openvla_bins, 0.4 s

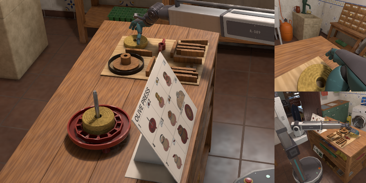R -17 -275 2241, -35 81 47, -23 -56 80, 93, tips 15 -34 107, 22 127 103, 4 128 107, -13 128 103, -31 121 81. Base. Camera 1137, -5 -81 -58

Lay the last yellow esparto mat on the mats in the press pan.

132 142 139 128 128 128 255 128 128 128 128 128 128 128 128 128 128 128 128 128 128 128 128 128 128
